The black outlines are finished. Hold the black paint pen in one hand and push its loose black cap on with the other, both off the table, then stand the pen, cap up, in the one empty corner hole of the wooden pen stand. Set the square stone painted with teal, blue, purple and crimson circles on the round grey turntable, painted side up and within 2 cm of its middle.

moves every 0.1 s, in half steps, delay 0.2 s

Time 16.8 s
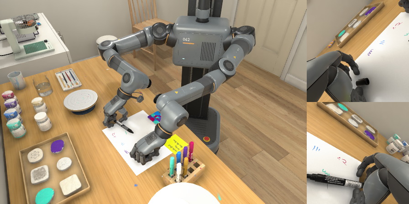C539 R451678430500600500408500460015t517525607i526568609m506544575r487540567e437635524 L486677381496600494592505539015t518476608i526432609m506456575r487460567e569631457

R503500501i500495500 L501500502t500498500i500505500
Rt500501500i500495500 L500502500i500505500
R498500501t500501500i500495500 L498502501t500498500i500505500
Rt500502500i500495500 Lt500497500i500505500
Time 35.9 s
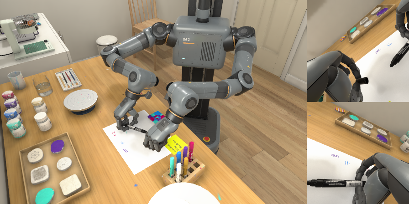C539 R466673418516598486409509459000t515533607i525555608m506544565r488543610e440639516 L497667388496600496583505556000t515465607i525445610m506455563r486458557e591644450

R482488513510500512500 L560506590504478500500e562552520
R485490514510500512500 L555512583504478500500e550546523
R485492514509500511500 L547520570504482500500
R486494511508500509500 L532532546503488498500
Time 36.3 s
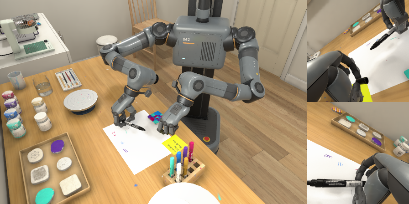C539 R463670421508599493409505460000t515533607i525555608m506544565r488543610e440636515 L510667407496600496572506569000t515465607i525445610m506455563r486458557e607658453

R489494509506500510500 L514542522
R492496505504500507500 L503536505
L500518500
hold
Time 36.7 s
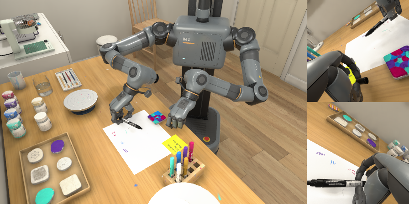C539 R460668424501600499408500460000t515533607i525555608m506544565r488543610e440634515 L517673417496600497565504576000t515465607i525445610m506455563r486458557e614665458

hold
hold
L500502500
L500506500
L500510500
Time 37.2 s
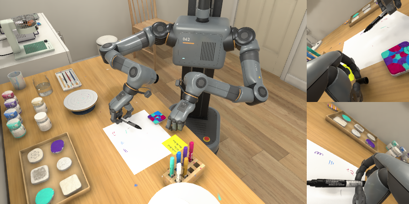C539 R459668424500600500408500460000t515533607i525555608m506544565r488543610e440634515 L517675417497600498565504576000t515465607i525445610m506455563r486458557e614666458

L500512500
L500512500
L502510499
L500500500
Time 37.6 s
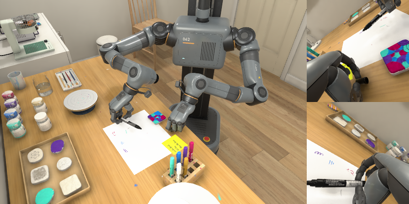C539 R459668424500600500408500460000t515533607i525555608m506544565r488543610e440634515 L517678417497600498566504575000t515465607i525445610m506455563r486458557e615667459

hold
hold
hold
hold
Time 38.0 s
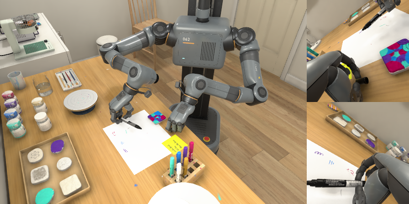C539 R459668424500600500408500460000t515533607i525555608m506544565r488543610e440634515 L517678417497600498566504575000t515465607i525445610m506455563r486458557e615667459

hold
L502500499t503491496i499510493
L502500499499498503500t501497499i500504498
Lt500501500i500499500
L500500500500500500500
L500500500t500502500i500498500
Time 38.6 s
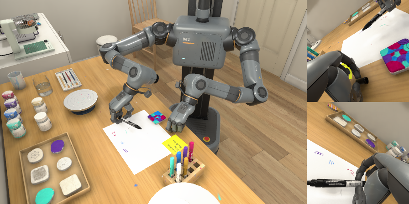C539 R459668424500600500408500460000t515533607i525555608m506544565r488543610e440634515 L517678417496600498565504576000t515465607i525445610m506455563r486458557e615667459

Lt500502500i500498500
Lt501506501i501494499m500500501r500500501
Lt502508502i501491499m500501505r500501505
Lt502505501i501494499m500500506r500502506
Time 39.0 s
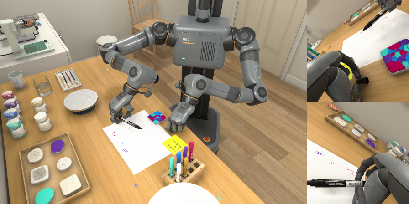C539 R459668424500600500408500460000t515533607i525555608m506544565r488543610e440634515 L517678417496600498565504576003t515468607i525442611m506455563r486458557e615667459

Lt501500500m500500506r500502507
L500504500m500500506r500501505
L500506500m500500505
L500500500r500500502
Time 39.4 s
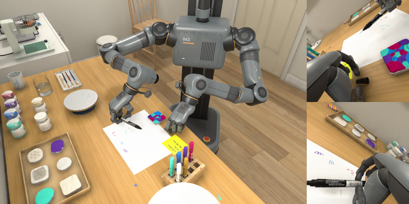C539 R459668424500600500408500460000t515533607i525555608m506544565r488543610e440634515 L517678417496600498565504576012t517474608i526435609m506456569r487460563e615667459

Lt501499500m500500502
hold
hold
hold
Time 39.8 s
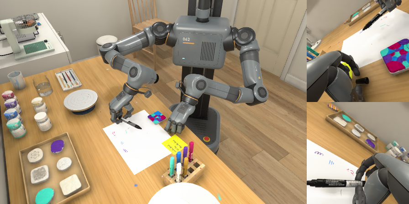C539 R459668424500600500408500460000t515533607i525555608m506544565r488543610e440634515 L517678417496600498565504576010t517472607i526435609m506456575r487460566e615667459

hold
Li500501499
L500498504500506500500t500496500i500505499
L500498507500512500500
L499500506500510500500i500505500
Lt500498500i500504500
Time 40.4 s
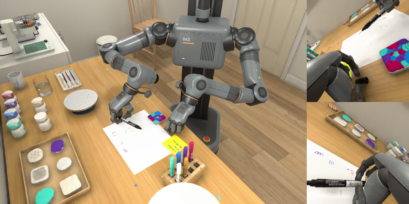C539 R459668424500600500408500460000t515533607i525555608m506544565r488543610e440634515 L517678418496600498568504573006t518469607i525439608m506456575r487460566e615667459

Li500504500
L500502500t500498500i500502500
Lt500498498i500503498m500500499r500500499
Lm500500498r500500498
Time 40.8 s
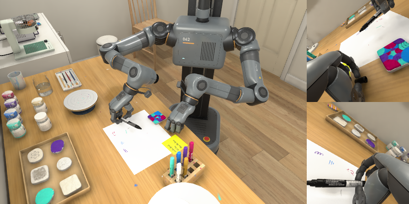C539 R459668424500600500408500460000t515533607i525555608m506544565r488543610e440634515 L516678418496600498570504572002t518468608i525442609m506456575r487460566e616667459

Lt500497499i499504499m500500497
Lm500500497r500500498
hold
L500502500
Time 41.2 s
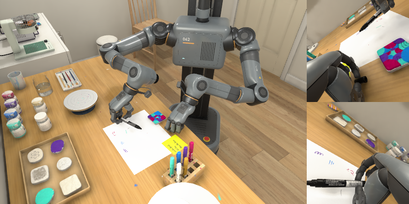C539 R459668424500600500408500460000t515533607i525555608m506544565r488543610e440634515 L516678418496600498570504572001t517467607i525443608m506456572r487460565e616667459

Lr500499499
Li500503498
hold
hold
hold
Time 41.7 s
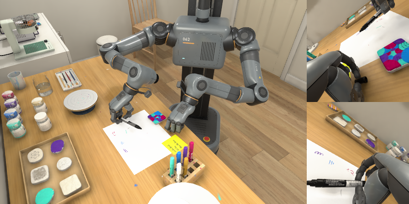C539 R459668424500600500408500460000t515533607i525555608m506544565r488543610e440634515 L516678418496600498570504572001t517467607i525443608m506456571r487459563e615667459

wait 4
Lt501499500i500502500
L500500500t501500500i500501500
Lt500501500i500499500
Lt500502500i500498500
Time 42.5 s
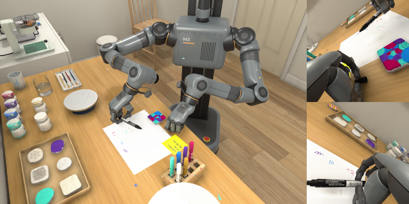C539 R459668424500600500408500460000t515533607i525555608m506544565r488543610e440634515 L516678418496600498570504572001t517467607i525443608m506456571r487459563e615667459

Lt499502500i500497500
Lt500503500i500497500
hold
Lt501496500i500503500m500500504r500501504
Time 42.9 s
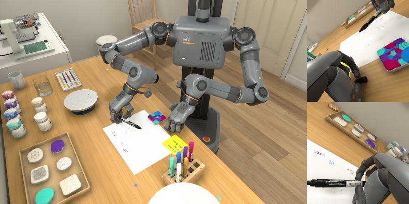C539 R459668424500600500408500460000t515533607i525555608m506544565r488543610e440634515 L516678418496600498570504572004t517469607i525441608m506456571r487459563e615667459

Lt500495500
L500500500i499504500
Lt500501500i500501500
Lt501496498i500505497m500500499r500500499
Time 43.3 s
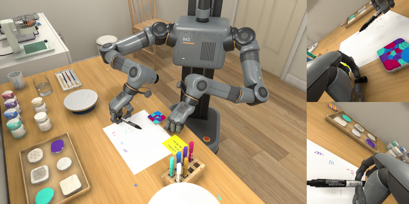C539 R459668424500600500408500460000t515533607i525555608m506544565r488543610e440634515 L516678418496600498570504572003t517468608i525442609m506456574r487460566e615667459

Lt502490495i499510494m500500497r500500497
Lt502486493i499512492
L500502500t502488494m500500497r500500497
Lt502487495i499513493m500500497r500500497
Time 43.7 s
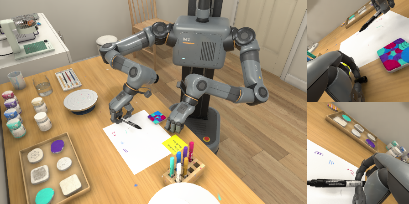C539 R459668424500600500408500460000t515533607i525555608m506544565r488543610e440634515 L516678418496600498570504572000t517466606i525444608m506456573r487460565e615667459

Lm500500497r500500497
L500504500m500500497r500500497
Lt503488495i499513492m500500497r500500497
L502506499
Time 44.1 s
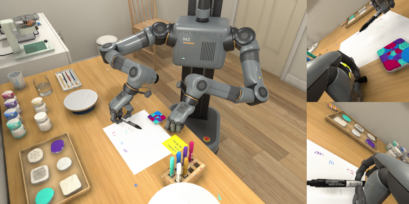C539 R459668424500600499408500460000t515533607i525555608m506544565r488543610e440634515 L516678418496600498570505572000t516465606i525444609m506456570r487460562e615667459

Lm500500497r500499498
hold
hold
L496492498m500499498r500499499
L487480494
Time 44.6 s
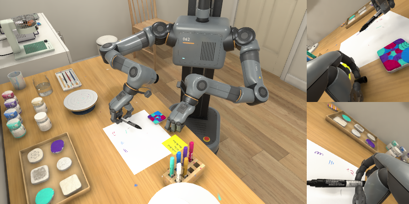C539 R459668424500600499408500460000t515533607i525555608m506544565r488543610e440634515 L516678418495600498570505572000t516465606i525444609m506456565r487459558e616667459

L471476485
L463482479
L464490480
L470494483
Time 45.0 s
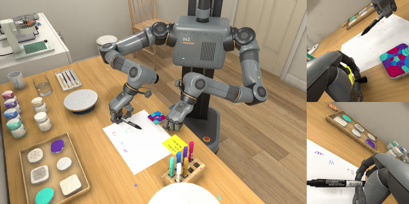C539 R459668424500600500408500460000t515533607i525555608m506544565r488543610e440634515 L513675416496600498569504572000t516465606i525444609m506455564r487458557e612665458

L485496491
hold
L500500500
hold
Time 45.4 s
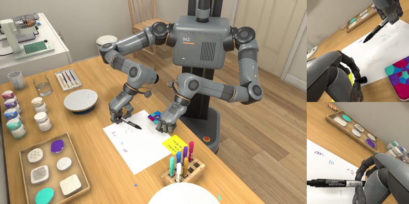C539 R459668424500600500408500460000t515533607i525555608m506544565r488543610e440634515 L507673413496600498570504572000t516465606i525444609m506455564r487458557e606661456

Lt504488495i499513491m500502502r500499499
Lm500500505
Lm500500505
Lm500500505
Lm500499505
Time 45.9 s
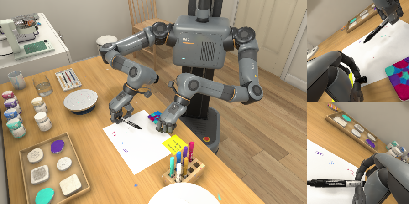C539 R459668424500600500408500460000t515533607i525555608m506544565r488543610e440634515 L507673413496600498569504572000t516465606i525444609m506456566r486457556e606662456

Lm500499505
Lm500499506
Lm500499505
hold
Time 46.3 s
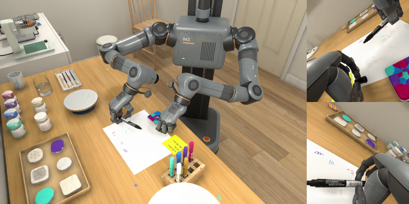C539 R459668424500600500408500460000t515533607i525555608m506544565r488543610e440634515 L507673413496600498569504572000t516465606i525444609m506455572r486457556e606662456

hold
R500496500 L500496500
R500486500e500486500 L500484500e502484499
R500470500e500470500 L500470500e502468499
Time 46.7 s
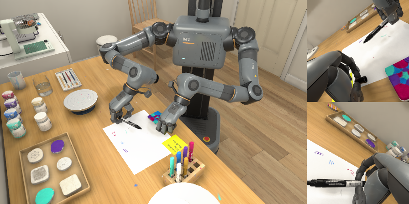C539 R459668424500600500408500460000t515533607i525555608m506544565r488543610e440634515 L507673413496600498569504572000t516465606i525444609m506454577r486457556e606662456

R501456502e500458500 L501456502e500458500
R501446502e500454500 L501448502e499454498
R500448500e500454500 L500448500e499454498
R500456500e500456500 L500456500e500456500
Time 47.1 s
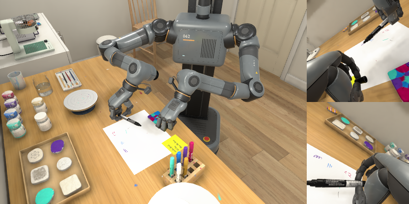C539 R459662424500600500408500460000t515533607i525555608m506544565r488543610e440628515 L507667413496600498569504572000t516465606i525444609m506454577r486457556e606656455

R500456500e500456500 L500456500e500456500
R500456500e500458500 L500458500e500456500
R500456500e500458500 L500456500e500458500
R500460500e500458500 L500460500e500460500
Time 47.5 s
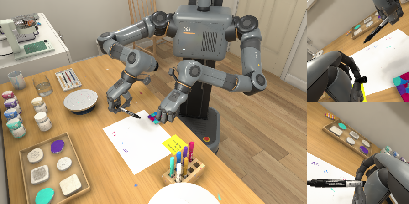C539 R459652424500600500408500460000t515533607i525555608m506544565r488543610e440619515 L507657413496600498569504572000t516465606i525444609m506454577r486457556e606646455

R500460500e500460500 L500460500e500460500
R500468500e501462502 L501468502e501462502
R501482502e499474503 L501482502e502474503
hold
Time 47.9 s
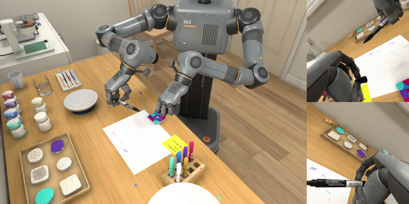C539 R459642424500600500408500460000t515533607i525555608m506544565r488543610e440608515 L507647413496600498569504572000t516465606i525444609m506454577r486457556e606635455

hold
hold
hold
R502498499498500501500r500499500 L500498500500498500500m500502504
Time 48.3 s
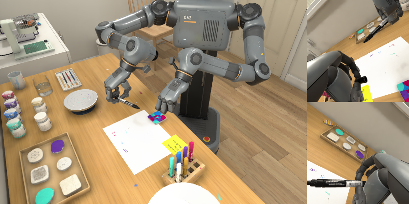C539 R459641424500600500408500460000t515533607i525555608m506544565r488543610e440606515 L507646413496600498570504572000t516465606i525444609m506454577r486457556e606634456

R510504501488496508500 L501500497501488497500
R520512502476490515500 L500504493504476495500m500502504
R523514502471488518500 L501504490506470494500m500501504
R523512502470490519500 L501504490506470494500m500501504
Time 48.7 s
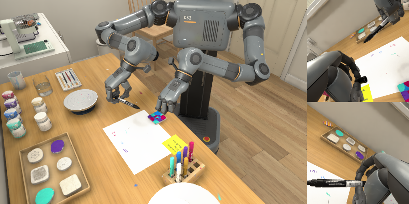C539 R460641424498600496409496459000t515533607i525555608m506544565r488542610e440607515 L507646412497600498567504574000t516465606i525444609m506456580r486457556e605634456

R523514502470490519500 L501504490506470494500m500501504
R524516501471488518500 L502506489506470494500m500501504
R524516501471488518500 L502506492506470494500
R524514501469488518500e500514512 L502506492506468494500
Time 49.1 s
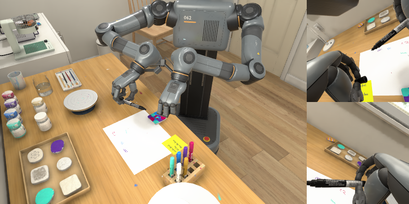C539 R464644424485595474415474455000t515533607i525555608m506544565r488542610e438610520 L508647410501600502549497587000t516465606i525444609m506457585r486457556e600632456

R523516502470488519500e500514512 L499506491507468493500e477478493
R520516502470490519500e503518508 L501504490506470494500e481468486
R522518500471490518500 L502504489506470494500e486464485
R522516500473488517500 L502504492506472494500e485466488
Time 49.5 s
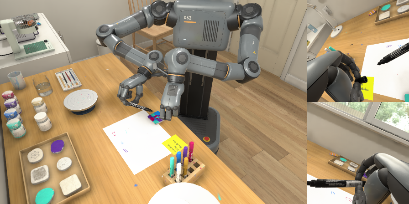C539 R470647423474583450425450456000t515533607i525555608m506544565r488542610e438615523 L508649408505600508525491596000t516465606i525444609m506458588r486457556e593628454

R513510501483492511500 L501502494503482498500
R504502500
L500500500500500500500
hold
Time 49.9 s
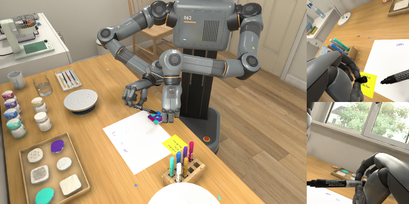C539 R473650423470571436434437460000t515533607i525555608m506544565r488542610e439618524 L508650407506599512508487599000t516465606i525444609m506458588r486457556e591624453

hold
hold
hold
hold
hold
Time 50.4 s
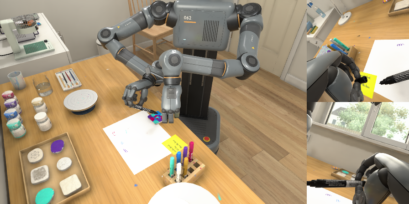C539 R473649422470571436434437460000t515533607i525555608m506544565r488542610e439618524 L508650407506599512508487599000t516465606i525444609m506458588r486457556e591624453

R505494492499502498500
R509492485497502495500
R511492484497502495500
R509492485498502497500
hold
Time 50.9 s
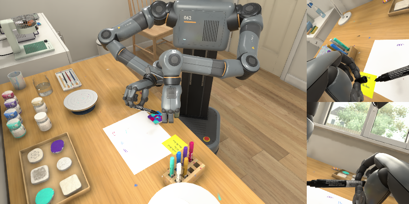C539 R474648420471571435432438462000t515533607i525555608m506544565r488542610e440618522 L508650407506599512508487599000t516465606i525444609m506458588r486457556e591624453

hold
R500500500
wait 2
R506498498500502500500
R511498498501504502500
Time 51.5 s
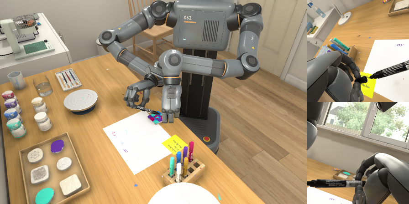C539 R475648419471571435431438463000t515533607i525555608m506544565r488542610e441619520 L508650407506599512508487599000t516465606i525444609m506458588r486457556e591624453

R514498496
R514500496
R513500494
R511502495
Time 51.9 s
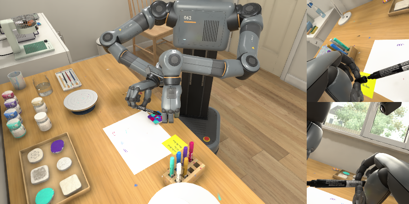C539 R477647418470571436431438464000t515533607i525555608m506544565r488542610e443621518 L508650407506599512508487599000t516465606i525444609m506458588r486457556e591624453

hold
R503500501
hold
hold
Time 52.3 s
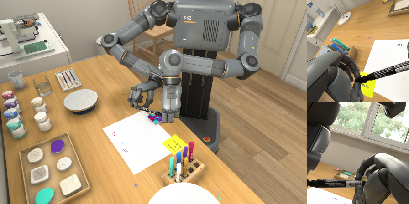C539 R479648417470571436431438464000t515533607i525555608m506544565r488542610e444622516 L508650407506599512508487599000t516465606i525444609m506458588r486457556e591624453

L498496501495500489500e490476492
L494492502491500478500e480454487
L492492503489500476500e476450489
L493494504490500480500e479458492
L497496502494500490500e488476496
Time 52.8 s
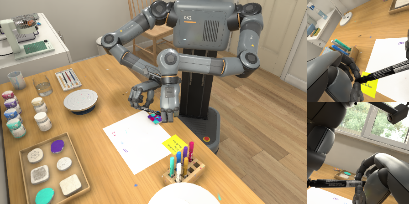C539 R479648417470571436431438464000t515533607i525555608m506544565r488542610e444622516 L508649407514599509508490599000t516465606i525444609m506458588r486457556e589619452

R502500499 L498498501498500497500
L498500501
L497502502
L497504502
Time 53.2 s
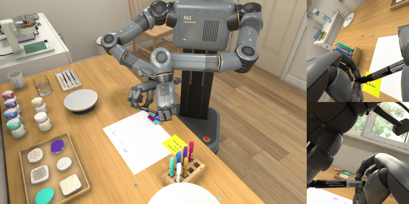C539 R479648417470571436431438464000t515533607i525555608m506544565r488542610e444622516 L508648407523597504507494600000t516465607i525444609m506458588r486457556e586613451

L497504502501500502500e502490496
L498502501504500510500e515486490
L500500500509500518500
L502500499511500524500
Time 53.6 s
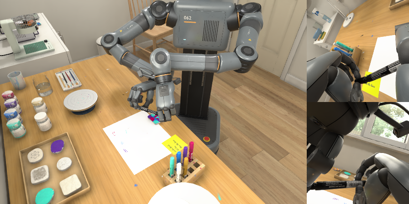C539 R479647417470571436431438464000t514533607i525555608m506544565r488542610e444622516 L507649407523597504507494600000t516465607i525444609m506458588r486457556e586613451

L502500499511500524500
L502500499507500515500
hold
hold
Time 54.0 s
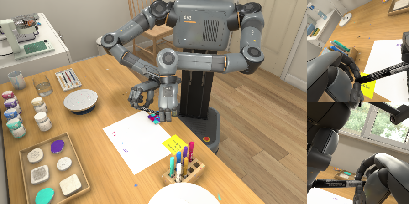C539 R479648417470571436431438464000t515533607i525555608m506544565r488542610e444622516 L507649407508599511508488599000t516465607i525444609m506458588r486457556e592614449

Lm500501504
hold
Lm500501504
Lm500500505
